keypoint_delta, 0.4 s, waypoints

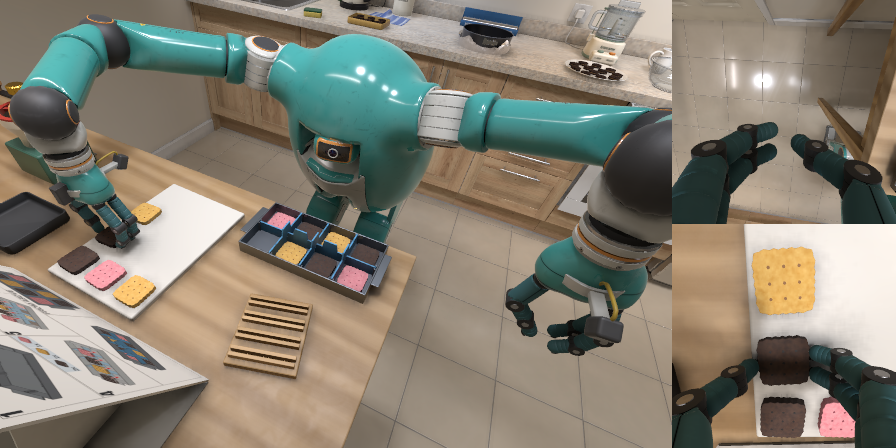R -384 481 444, 1 100 0, 92 -1 -38, 48, tips 0 -33 146, 12 32 147, -12 32 147. L 288 358 206, 11 99 -4, -91 11 41, 12, tips 0 15 145, 12 -14 146, -12 -14 146. Base. Camera 510, 6 69 72, 100 -8 0

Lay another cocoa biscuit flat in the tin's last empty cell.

R514473500515499496484500508t500510498i500493499m500494499 L500500500t500500500i500500500m500501500 B500500500
